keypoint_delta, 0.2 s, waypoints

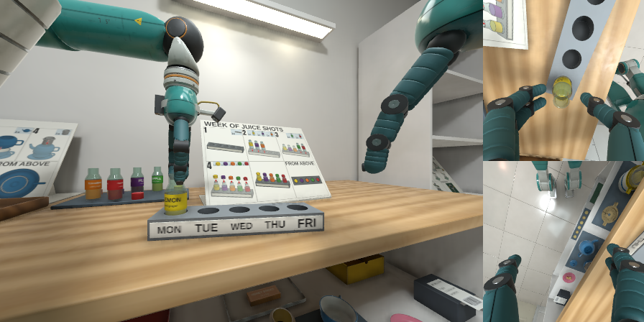R 188 -3 112, 0 100 0, -70 0 72, 126, tips 0 -75 146, 12 74 147, -12 74 147. L -113 22 293, -3 100 1, 38 2 -92, 52, tips 0 35 145, 12 -34 146, -12 -34 147. Base. Head 46 0. Camera 127, 0 0 100, 100 0 0

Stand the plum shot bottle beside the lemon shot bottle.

L500490500502500496498500504t500500500i500500501m500500500 B500500500
